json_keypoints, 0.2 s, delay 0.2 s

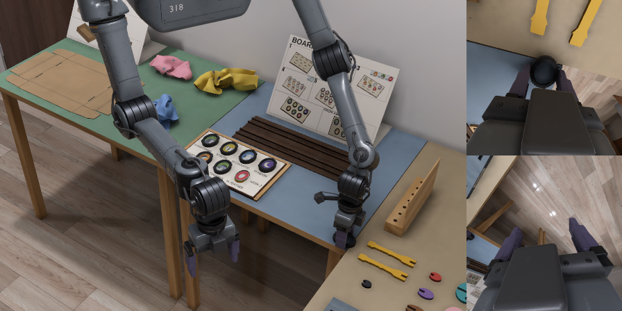R 537 -183 247, 0 0 -100, 0 -100 0, 94. L 427 281 16, 0 0 -100, 57 -82 0, 53. Base. Camera 1437 -554 1361, -70 33 -63, 43 90 0
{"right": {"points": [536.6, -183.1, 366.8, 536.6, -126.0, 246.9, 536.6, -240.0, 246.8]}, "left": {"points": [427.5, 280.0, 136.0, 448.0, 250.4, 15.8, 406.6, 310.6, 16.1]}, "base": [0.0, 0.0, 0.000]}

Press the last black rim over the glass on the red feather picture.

{"left": {"points": [404.2, 270.6, 164.1, 419.2, 243.9, 44.0, 389.5, 298.4, 44.2]}}
